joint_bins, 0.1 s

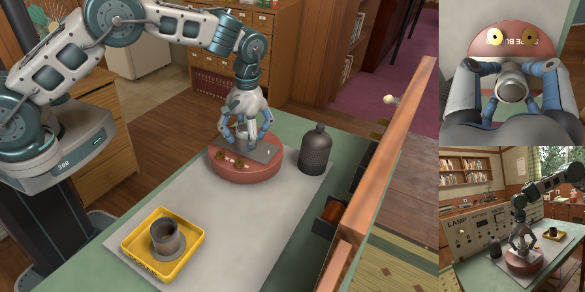R joints 28 -78 51 66 -1 62 -77, 524 309 98, 0 1 -100, -62 79 1, 63, tips 0 -41 157, 40 0 157, 0 41 157, -42 0 157. Torso joints 590. Camera 767 -296 584, -37 69 -63, 89 46 -3

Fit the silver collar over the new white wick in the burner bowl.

128 128 128 128 128 128 128 111 128 126 128 130 128 128 128 130 128 126 128 128 128
